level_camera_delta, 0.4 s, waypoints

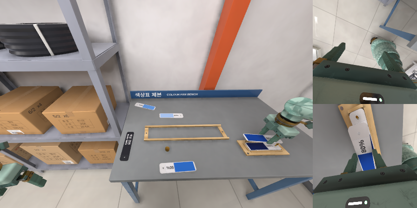R 583 487 318, 0 100 0, -8 0 -100, 45. L -463 448 98, 0 100 0, 98 0 20, 110. Base. Head -11 39. Camera 575, 0 63 78, 100 0 0

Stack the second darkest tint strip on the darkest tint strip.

R535529490500488500490 L500500500 B500500500
